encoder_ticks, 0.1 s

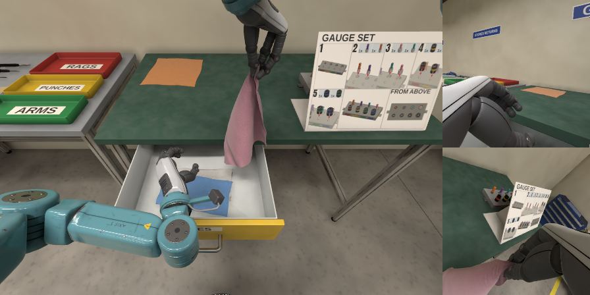R joints 131 2 -108 69 96 -108 122, 554 -77 1116, -1 3 -100, 41 -91 -3, 0, tips 16 41 126, 22 52 126, 5 45 125. L joints 59 27 -98 125 -33 -115 142, 477 93 905, 81 -25 -53, -51 -75 -41, 40, tips 15 -19 125, 21 -75 125, 4 -74 125. Torso joints 259. Base. Head 0 49. Camera 166 0 1311, 66 0 -75, 0 -100 0
3543,2074,817,2832,3140,819,3441,0,16,41,126,22,52,126,5,45,125,2722,2351,939,3470,1670,740,3669,40,15,-19,125,21,-75,125,4,-74,125,259,0,0,2048,2048,2602

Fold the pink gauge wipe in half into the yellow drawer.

3533,2066,818,2795,3157,803,3468,0,19,75,110,18,28,115,5,37,120,2624,2288,1010,3416,1572,739,3677,40,16,-19,125,21,-75,125,4,-74,125,260,0,0,2048,2048,2602
